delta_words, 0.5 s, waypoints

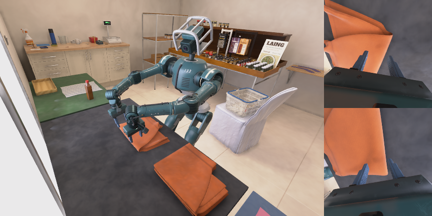R -226 621 840, 24 97 -3, -75 17 -63, 55. L -121 620 703, 3 97 24, -76 18 -62, 55. Base. Camera 1487, 2 51 86, 100 -5 0

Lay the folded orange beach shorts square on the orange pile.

R left 2 down 36 near 3 tipaway 0 close 3 L left 2 down 37 near 1 close 3 B500500500
